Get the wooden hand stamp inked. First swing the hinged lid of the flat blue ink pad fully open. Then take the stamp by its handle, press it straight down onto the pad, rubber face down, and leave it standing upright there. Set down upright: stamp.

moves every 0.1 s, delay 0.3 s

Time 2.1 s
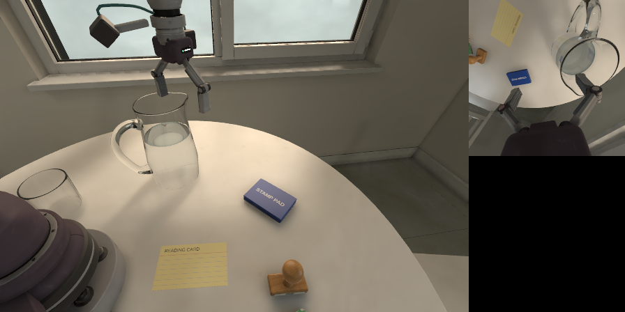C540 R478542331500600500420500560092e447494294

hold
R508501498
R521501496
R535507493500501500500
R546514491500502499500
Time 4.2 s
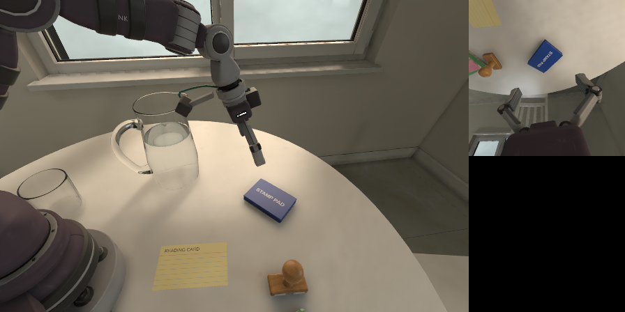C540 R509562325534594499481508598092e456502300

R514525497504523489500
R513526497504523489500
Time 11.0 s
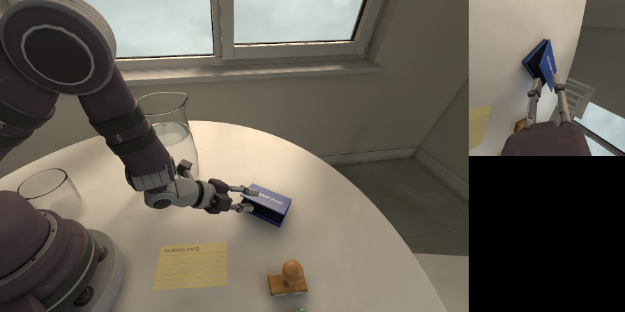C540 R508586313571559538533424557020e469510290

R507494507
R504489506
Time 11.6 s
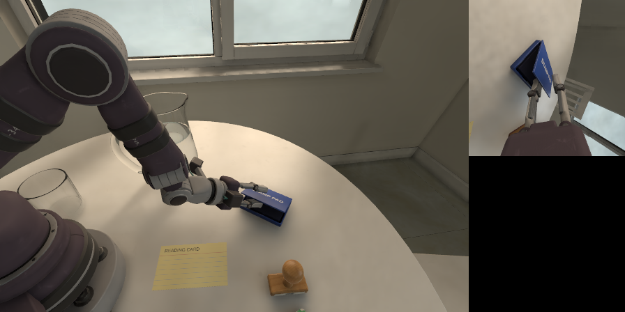C540 R512586316572558538533423555020e471512291

hold
hold
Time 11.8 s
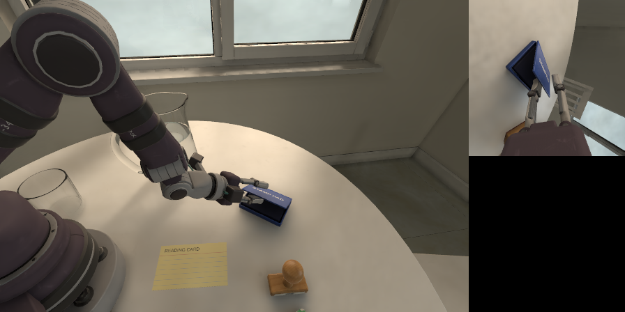C540 R512584317572558538533423555020e470511291

hold
hold
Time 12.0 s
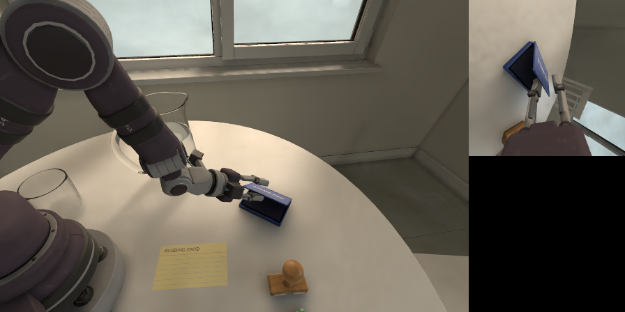C540 R513583317572558538533423555020e469509291

R498504499501500500492
R497507497502500499480
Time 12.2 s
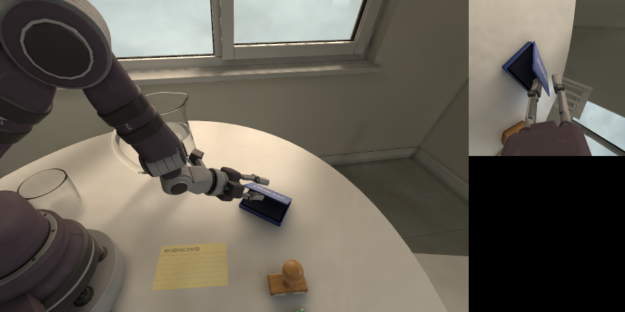C540 R513582317572558538533423555020e468509291

R497507497
hold
R500502499
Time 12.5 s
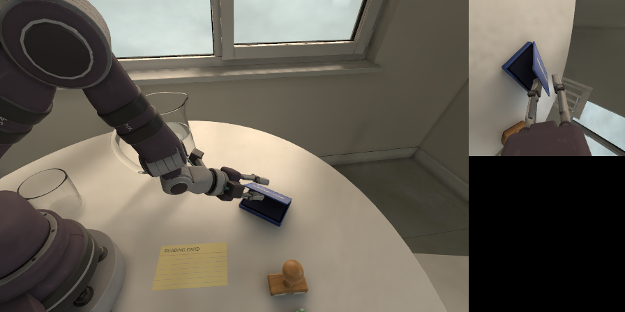C540 R513582317572558538533423555020e469509291

hold
hold
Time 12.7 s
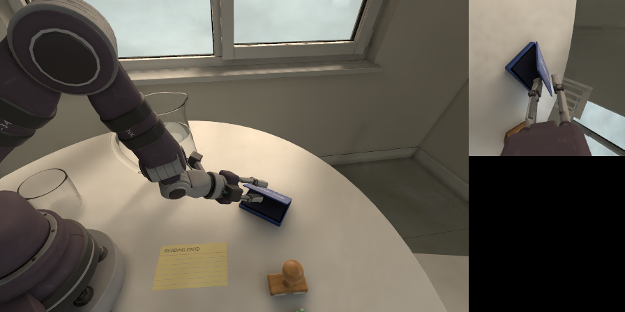C540 R512584317572557539532422554016e470510291

hold
hold
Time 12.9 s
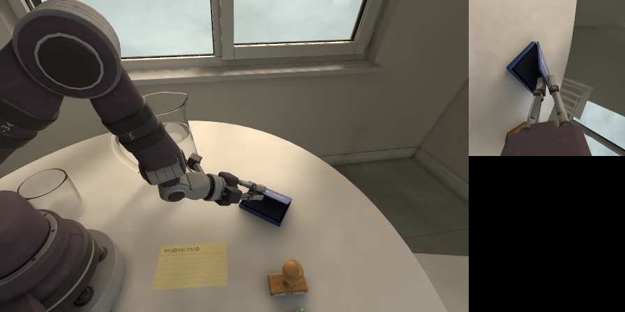C540 R512584317572557539532422554002e470511291

R500500500499500501500
R501497502494500504500
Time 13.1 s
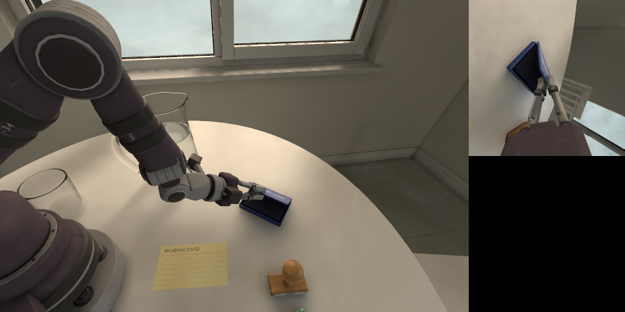C540 R512584317572557539532422554002e470511290

R502494504487499507500
R503491506482499510500
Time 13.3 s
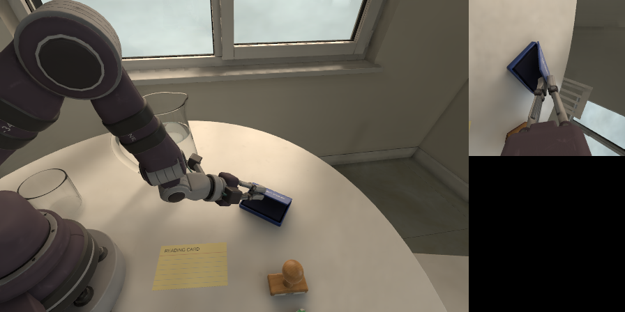C540 R512584317572557539532422554002e470511290

R504490507480499511500
R505490507479499512500
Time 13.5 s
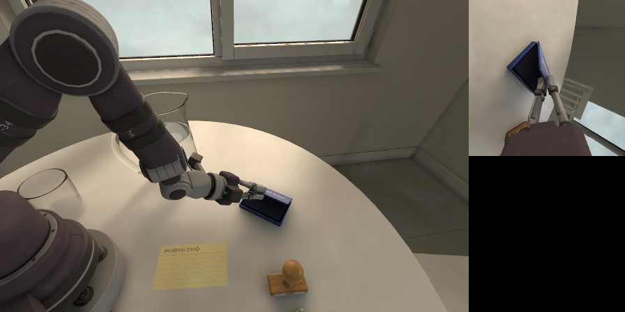C540 R512584317571559538533424556002e470510291

R505490508479499512500
R504491509479499512500
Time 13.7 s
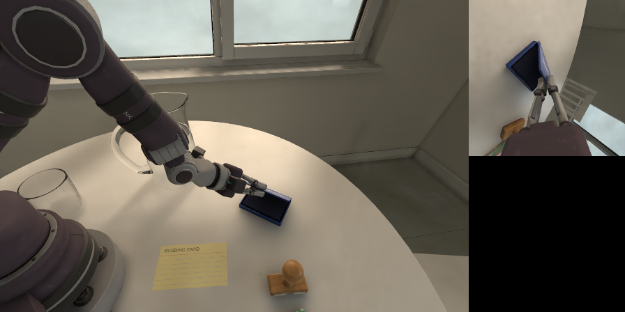C540 R513583318567567532537433564002e467507292

R504492510479499512500
R504494510479499511500
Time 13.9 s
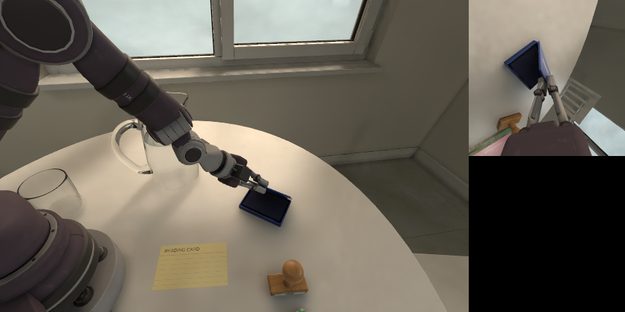C540 R514581319562575524541443572002e464505293

R504495510479499511500
R505496511479499511500
